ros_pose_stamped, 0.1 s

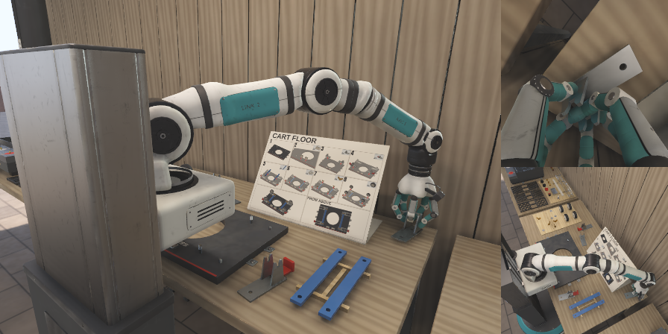R 690 -370 41, 0 0 -100, 21 98 0, 26, tips 0 -28 146, 4 1 134, 6 16 142, -7 16 142, -6 0 135. Base. Camera -315 -508 464, 77 58 -28, 60 -80 1
pose: {position: {x: 0.6896, y: -0.3704, z: 0.0410}, orientation: {x: 0.104, y: 0.995, z: 0.001, w: 0.000}}
gripper: {position: 0.0261}
thumb: {thumb_x: 0.0000, thumb_y: -0.0282, thumb_z: 0.1460}
index: {index_x: 0.0041, index_y: 0.0007, index_z: 0.1344}
middle: {middle_x: 0.0065, middle_y: 0.0161, middle_z: 0.1419}
ring: {ring_x: -0.0069, ring_y: 0.0161, ring_z: 0.1420}
little: {little_x: -0.0060, little_y: 0.0002, little_z: 0.1350}
base: {forward: 0.0000, left: 0.0000, turn_left: 0.000}

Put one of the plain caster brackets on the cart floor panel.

pose: {position: {x: 0.6841, y: -0.3701, z: 0.0800}, orientation: {x: 0.117, y: 0.993, z: 0.001, w: 0.000}}
gripper: {position: 0.0112}
thumb: {thumb_x: 0.0000, thumb_y: 0.0069, thumb_z: 0.1230}
index: {index_x: -0.0117, index_y: 0.0038, index_z: 0.1218}
middle: {middle_x: 0.0024, middle_y: -0.0148, middle_z: 0.1214}
ring: {ring_x: -0.0018, ring_y: -0.0148, ring_z: 0.1210}
little: {little_x: 0.0098, little_y: 0.0023, little_z: 0.1226}
